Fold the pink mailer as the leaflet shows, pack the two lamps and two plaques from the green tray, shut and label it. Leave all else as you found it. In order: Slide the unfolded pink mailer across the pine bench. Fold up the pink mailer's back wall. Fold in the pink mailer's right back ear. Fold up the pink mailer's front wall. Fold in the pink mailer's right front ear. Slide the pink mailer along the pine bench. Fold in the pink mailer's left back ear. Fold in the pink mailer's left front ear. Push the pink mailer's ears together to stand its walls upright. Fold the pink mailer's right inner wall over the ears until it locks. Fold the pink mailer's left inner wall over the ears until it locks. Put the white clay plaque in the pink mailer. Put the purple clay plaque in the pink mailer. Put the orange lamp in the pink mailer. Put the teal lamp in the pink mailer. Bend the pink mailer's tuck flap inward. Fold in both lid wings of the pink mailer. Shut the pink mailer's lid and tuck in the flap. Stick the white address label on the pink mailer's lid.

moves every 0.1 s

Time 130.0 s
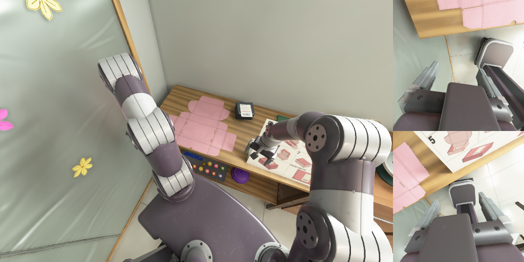C556 R579669329500600501579500439094e572557286 L437675361499600500579501439094e457557332 E539556

R500499499 L500499499
L501499499
L503499498 B500501502
L506499498500501500500 B500503503
L508499499 B499505505
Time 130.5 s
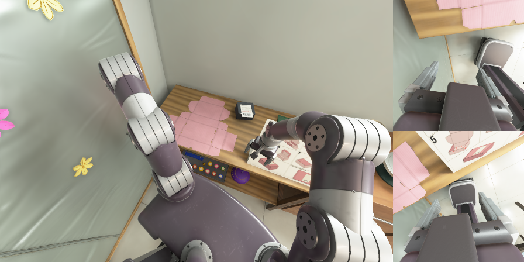C556 R578669329500600500579500439094e571557287 L438675362499600500579501438094e457557333 E539556

L510499500500501500500 B499506506
L512499499500502500500 B499507507
L514499498 B499508509
L517499498501502500500 B499510511
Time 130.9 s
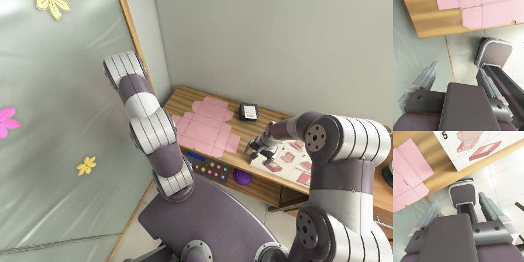C556 R578669329500600500579500439094e571557286 L444675362499600500577501437094e461556333 E539556

L519499498501503500500 B499511512
L520499499500503499500 B498512512
L522499498500503499500 B498512513
R500499498 L524499497500503500500 B498513515
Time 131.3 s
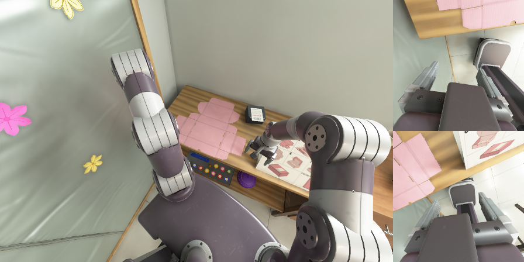C556 R578669329500600500579500439094e571557287 L451675362499600501575501434094e465555334 E539556

L525499497500503500500 B498514516
L526499497500503500500 B498515516
L527499496500503499500 B498516517
L527499496500503499500 B498516517
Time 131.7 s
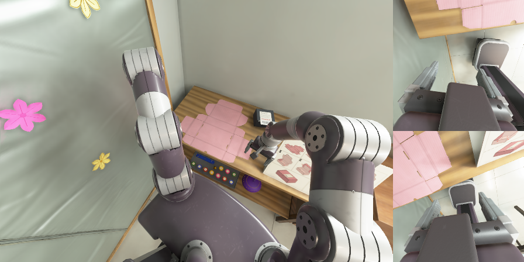C556 R578669329500600500579500439094e571557286 L464675361499600501571501430094e473554335 E539556

L527499495500504500500 B498516517
L529499495500504500500 B498517518
L529499494500503499500 B498517518
L528499494500503499500 B498516518
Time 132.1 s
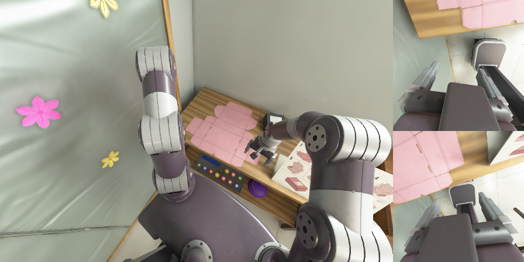C556 R578669329500600500579500439094e571557286 L476676360499600500568501426094e481553335 E539556

L527499494500504499500 B498516517
L527499493500504500500 B497516517
L527499493500503500500 B497516517
L525499493500503499500 B498515516
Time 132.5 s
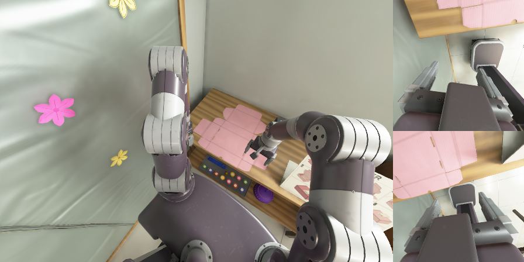C556 R578669329500600500579500439094e571557286 L488676358499600500564501423094e489552334 E539556

L524499494500503499500 B499514515
L523499494500503500500 B498513515
L521499494500503500500 B498512514
L519498493500502499500 B499511512
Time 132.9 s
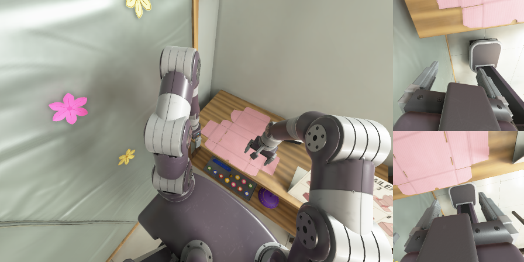C556 R578669329500600500579500439094e571557286 L498676356499600500560501420094e495552333 E539556

L517499494500502499500 B499511511
L516499495500502499500 B499510510
L513499495500502500500 B499508509
L511499495500502500500 B499506507
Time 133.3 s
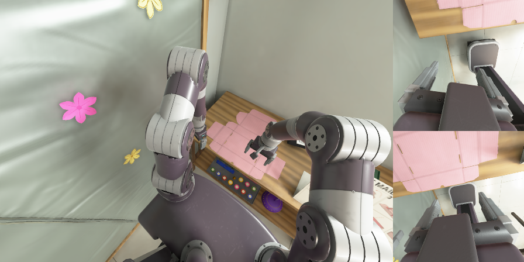C556 R578669329500600500579500439094e571557286 L505675354500600500558501418094e500552332 E539556

L509499496 B499505506
L507499497 B499504504
L504499498 B500503503
L502499498
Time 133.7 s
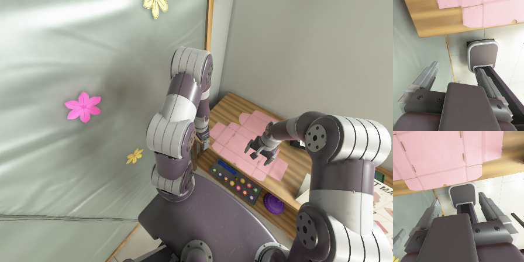C556 R578669329500600500579500439094e571557286 L508675353499600500557501418094e502552332 E539556

hold
hold
hold
hold
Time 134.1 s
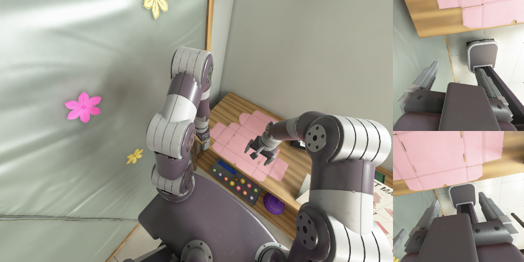C556 R578669329500600500579500439094e571557286 L508675353500600500557500418094e502552331 E539556

hold
R508509507506500499486 L516506506504492497488
R516519516512500498473 L532513513508483494477
R519523519514500497500 L538515516510480493500
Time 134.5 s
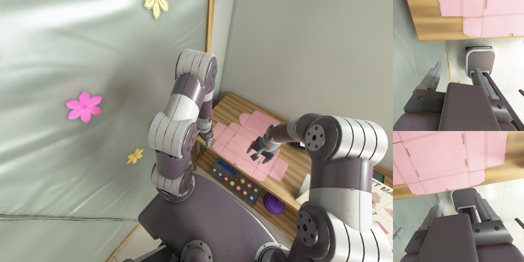C556 R581672331501600506579503439076e574560288 L513677356502600504563502423076e506554333 E539556

R519522519514500496486 L539515516510481492486
R517520517513500496500 L540514516510488491500
R516519515513500496487 L541514515510496491485
R517519516513501495500 L544515515511500490500
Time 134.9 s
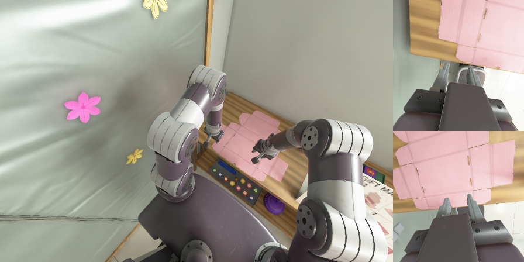C556 R588683341506596527580512441040e577567291 L531686364512597522579504439042e512565329 E539556

R518521517513501496487 L547516516511501489486
R517520517512500496500 L544515515509501489500
R514517514511500496500 L538513513508501491500
R512514512510500496486 L533511511508500492486
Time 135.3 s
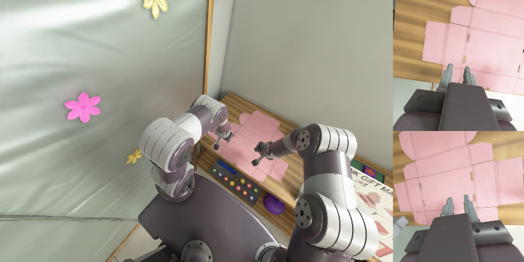C556 R594691348511590541580517442027e580577295 L547693371524591533579502439028e513582321 E539556

R514516513511500496500 L537512512508501490500
R516520516512500495487 L544515514509501488486e519529508
R517521517513501494500e505519506 L547517515509501487500e529526518
R518522517513501494500 L548519516508502487500
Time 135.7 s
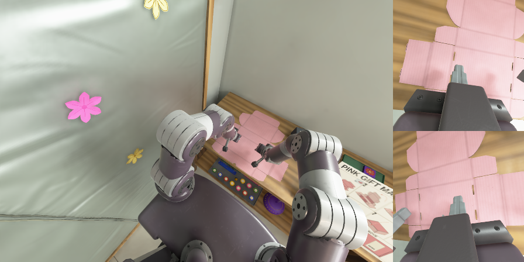C556 R601700356517580557581521445000e584589299 L566700379538581545579497438000e521594325 E539556

R513516512510500496500 L533513511506502491500
L513504503
L502498498502500498500
R499498499
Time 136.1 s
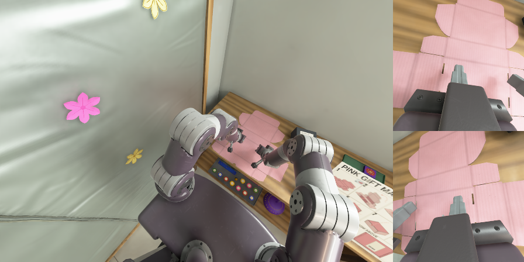C556 R604704358520574564582524447000e585595300 L574704382545575549578495437000e524601326 E539556

hold
hold
L500499500
hold
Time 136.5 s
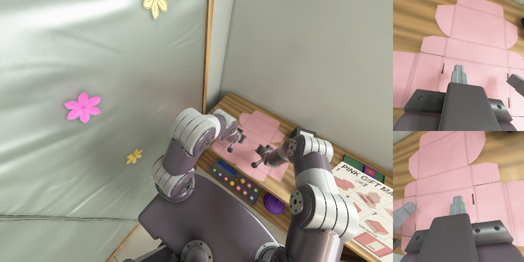C556 R604704359520574564582523447000e585596300 L574704382545574549578495437000e524601326 E539556

R499498499 L499497499
hold
hold
R500510501 L499511502
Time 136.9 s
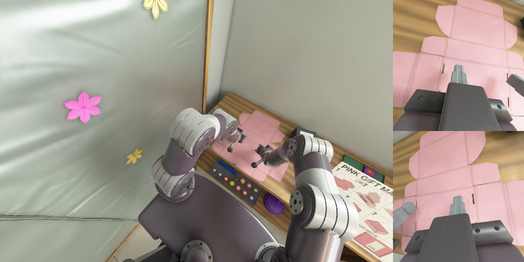C556 R604704359520574564582523447000e585596300 L574703382545574549578495437000e524600327 E539556

R500520502 L497520504
R500518502 L497518503500499500500
R500510500 L499511501
R499507498 L499507498
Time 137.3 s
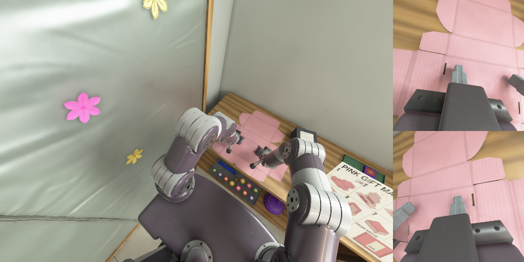C556 R604711360520574564582523447000e585603300 L574710383545574550578495438000e525607328 E539556

R499506498 L499506498
R499506498
hold
hold
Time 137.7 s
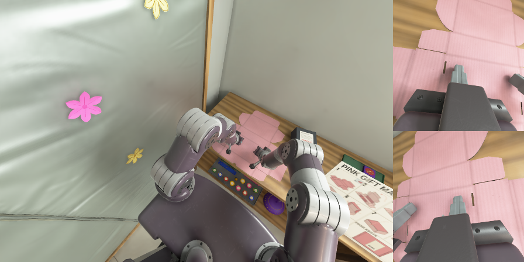C555 R605711361520573565582524448000e586604302 L574712384545574550578495438000e526609330 E539556

R495505498 L496502499500500501500
R491503497499499501500 L491502498
R484503496499499502500 L485502497500500501500
R479503495500499503500 L480502496501499502500
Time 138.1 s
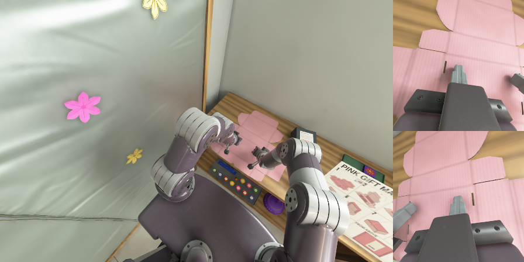C556 R601711360519573565582525448000e583603302 L570712383545574551578496438000e523608329 E539556

R477503495500498503500 L478502496
R478504495499498504500 L478502496501499502500
R479504495499499504500 L478502496501499503500
R478504494500499503500 L479502496500499503500
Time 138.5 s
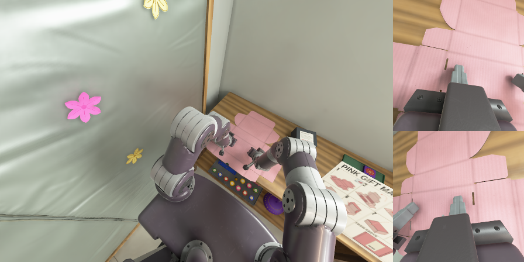C556 R593711359515574566582528449000e580602302 L561712382542574553579499439000e520606329 E539556

R478504494500498503500 L479502496500499503500
R478504495499498504500 L479502496501499503500
R478504495499498504500 L479502496501499503500
R478504495500499504500 L478502496501498503500
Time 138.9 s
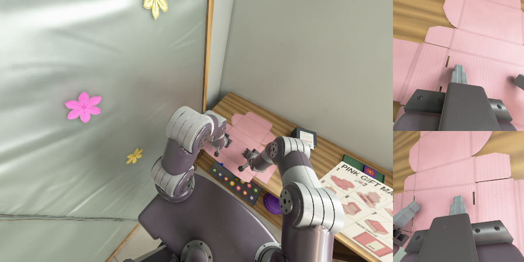C556 R584711357511573567581532451000e575602303 L553712380539574555580503440000e517604329 E539556

R478504495500499504500 L478502497
R478504495499498504500 L479502496500499503500
R478504494499498504500 L479502496501499503500
R479504495499498504500 L480502496501499503500
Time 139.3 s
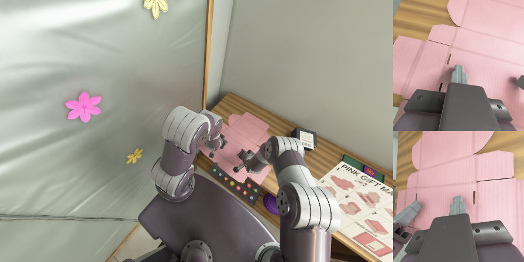C556 R576711356507573568580536453000e571601303 L545712379537573557580506441000e514603328 E539556

R482504495499498503500 L482502497500499503500
R486504496 L487502497500499503500
L492502497
hold
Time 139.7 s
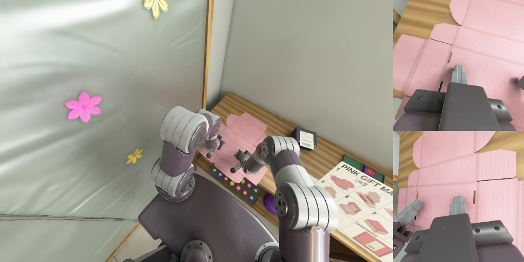C556 R572711355505574568580537454000e568601303 L541712378534574558581508442000e512602328 E539556

R497503498
hold
R497503498499499501500
R497503497499498501500 L496502497500498500500
R495503497499497501500 L493502495500497500500e501500500
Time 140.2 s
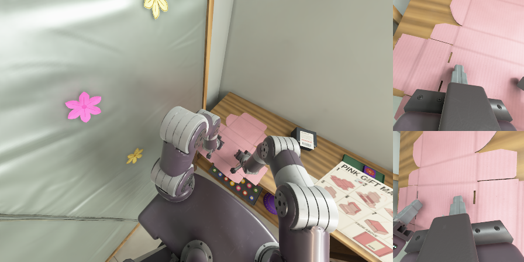C556 R572711355504574567581537455000e568601303 L540712378533573559582509443000e512602328 E539556

R493503495499496501500 L489502491499496501500
R491503494499495501500 L486502488499495501500
R490503493499494501500 L485502486499494501500
R490504493499493500500 L486502487498494501500
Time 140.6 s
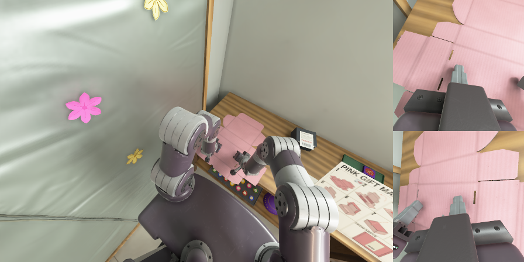C556 R568712353498574568584538461000e568601303 L535712374529573562586509450000e512602327 E539556

R492504494499495500500 L489502489498495501500
R494503494499496501500 L491501492499496501500
R496497496 L495496495
R501491496 L499492496499501500519
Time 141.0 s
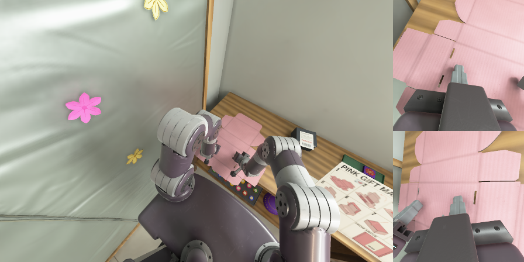C556 R567711352495574567586538465000e569601302 L533711371526574562588508453000e512600325 E539556

R514483488503502504500 L504492493500507499500
R528477477507504508500 L508496486500514498522
R535475473508504512500 L511498481499517498500
R536474477508502514500 L511499480499518497519
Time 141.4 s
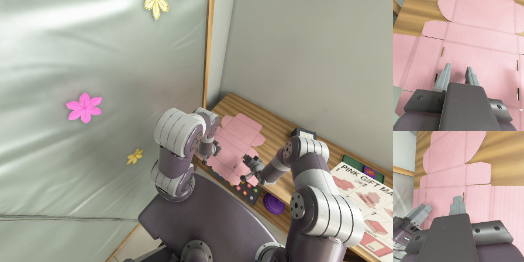C556 R579701343489567573578552465000e581595298 L537710365540574554577506436052e510598326 E539556

R534473486507498518500 L510499480499518497500
R532472495506494522500 L509499480499518497519
R530473500505491523500 L510499481500518497500
R529474502504489523500e527501486 L510500481500518497519e504503529
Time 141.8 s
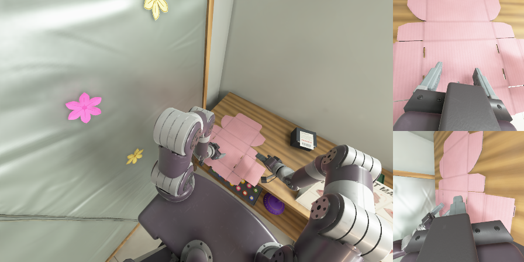C556 R592690342462554576560576476000e604591289 L541710357556572541557503418090e507599328 E539556

R528474503504489524500 L509500481499518497500
R527476502504490522500 L508500483499517497500
R516485499502493514500 L505499489500511498500
R505494498
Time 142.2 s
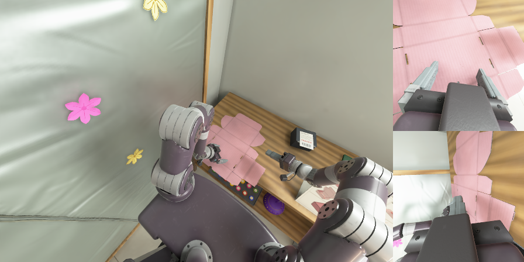C556 R601682343441539571542590485000e615596282 L544710351565571529540501408094e507600336 E539556

hold
hold
hold
hold
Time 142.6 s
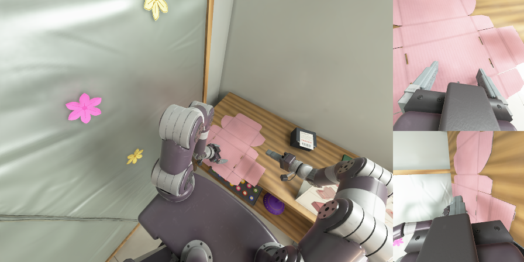C556 R601682343441539571541590485000e616597282 L544710351565571529540500408094e507600336 E539556

hold
L500500499
hold
hold
hold
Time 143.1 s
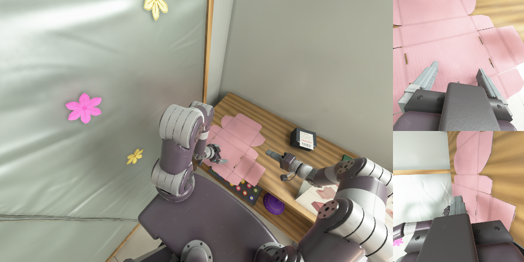C556 R601682343441539571542590485000e616597282 L544710351565571529540500408094e507600336 E539556

L500502500499501500500
L500505500499502501500
L499506500499502501500
L499506499500502501500
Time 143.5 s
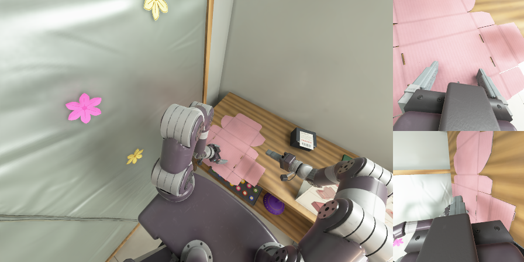C556 R601682343441539571542590485000e616597282 L544712351565572526538499407094e507602337 E539556

L500503499505501501500
L500503498509500501500
Re499501500 L500503498512498502500e512509494
L501504498512497503500
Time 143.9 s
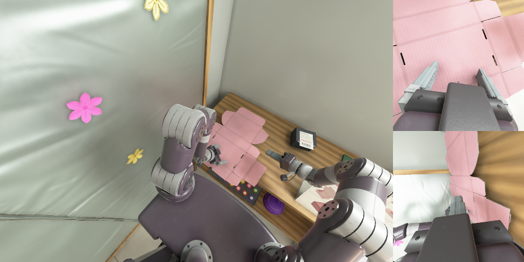C556 R601682343442539571542590485000e616597282 L544712351563568537539514409094e509604336 E539556

L501504499511496503500e519511491
L502504499511496503500e521512491
L502504500511495502500e522514488
L502504500510494502500e523515486
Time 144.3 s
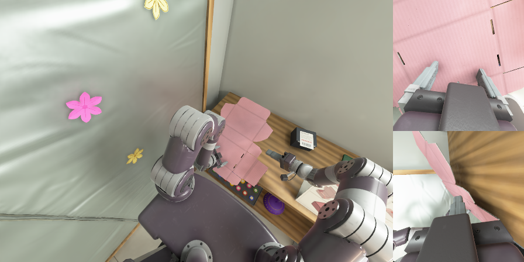C555 R601682343442539571542590485000e616597282 L544711351558563551543529415094e517607331 E539556

Re501500500 L503505501509493501500e525516485
R498499503500500501500e501499504 L503504502509493500500
R489500516502500505500e496508512
R479501529502499509500 L504504503501498499500
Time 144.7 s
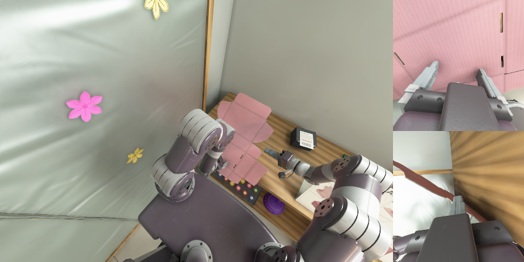C555 R598682348439535571537592486000e615598285 L544711351552557564550540423094e525611326 E539556

R475500529498495511500 L504504504
R476498521495492512500
R479498515492490513500 L505504505
R481498511491489513500
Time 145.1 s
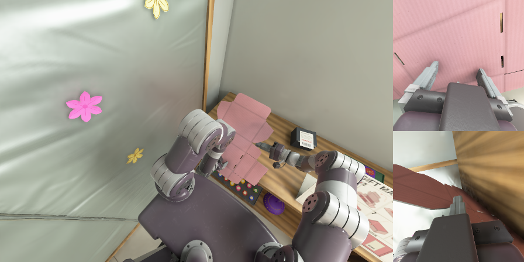C555 R588681356425529560522596481000e610605292 L544712351551558563550540423094e526611325 E539556

R482497510491489512500
R483497509491490512500 L505504505500500500500
R486494503493493508500 L506505506498500502500
R489491496495495504500 L507505506495501504500
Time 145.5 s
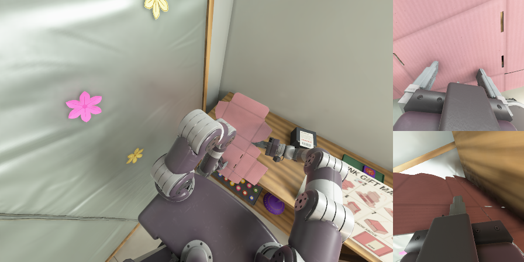C555 R581679358414525546512595471000e607613295 L544712351549561563550539423094e526610325 E539556

R491491496494495502500 L507505506493502506500
R494495497493495501500 L507506506491502507500
R496498499493496499500 L507507505489503508500
R497501500493497495500 L506507505488503509500
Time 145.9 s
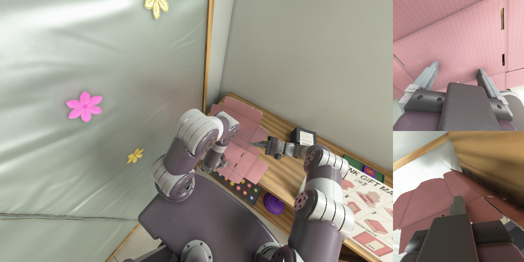C555 R579678356412528538514592464000e606610296 L544712352543571556548535420094e528603327 E539556

R497504500494498492500 L506508504487503508500
R497508500495499490500 L506507503488504506500
R498510501498501490500 L506507503489505503500
R498512501501502490500 L505506503489506499500
